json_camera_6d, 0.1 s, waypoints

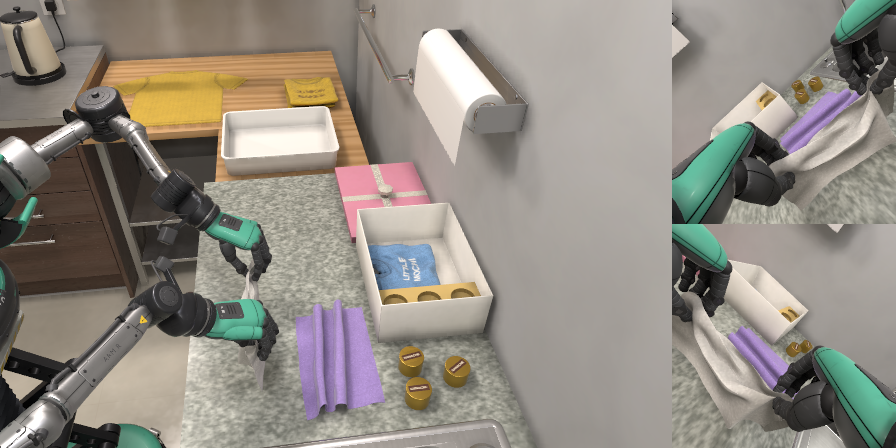R -142 204 923, 14 70 71, 92 -36 18, 1, tips 15 39 123, 21 54 125, 4 56 125, -12 50 122, -28 52 110. L -168 99 1053, 15 79 59, -98 5 19, 0, tips 16 -41 123, 20 -55 125, 4 -54 125, -13 -50 122, -28 -52 109. Base. Camera 890, 0 -77 -64
{"right": {"position": [-0.142, 0.204, 0.923], "rotation": [-0.377, -0.623, 0.686, 0.916, -0.359, 0.178], "gripper": 0.001, "thumb": [0.015, 0.039, 0.123], "index": [0.021, 0.054, 0.125], "middle": [0.004, 0.056, 0.125], "ring": [-0.012, 0.050, 0.122], "little": [-0.028, 0.052, 0.110]}, "left": {"position": [-0.168, 0.099, 1.053], "rotation": [-0.121, 0.605, -0.787, -0.981, 0.045, 0.186], "gripper": 0.000, "thumb": [0.016, -0.041, 0.123], "index": [0.020, -0.055, 0.125], "middle": [0.004, -0.054, 0.125], "ring": [-0.013, -0.050, 0.122], "little": [-0.028, -0.052, 0.109]}, "base": [0.000, 0.000, 0.000]}

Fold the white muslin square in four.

{"right": {"position": [-0.159, 0.206, 0.921], "rotation": [-0.377, -0.625, 0.684, 0.915, -0.365, 0.171], "gripper": 0.001, "thumb": [0.015, 0.045, 0.121], "index": [0.021, 0.049, 0.123], "middle": [0.004, 0.054, 0.124], "ring": [-0.012, 0.051, 0.122], "little": [-0.028, 0.052, 0.110]}, "left": {"position": [-0.185, 0.101, 1.052], "rotation": [-0.121, 0.602, -0.789, -0.981, 0.050, 0.188], "gripper": 0.000, "thumb": [0.016, -0.046, 0.122], "index": [0.021, -0.052, 0.124], "middle": [0.004, -0.053, 0.124], "ring": [-0.013, -0.051, 0.122], "little": [-0.028, -0.052, 0.109]}, "base": [0.000, 0.000, 0.000]}
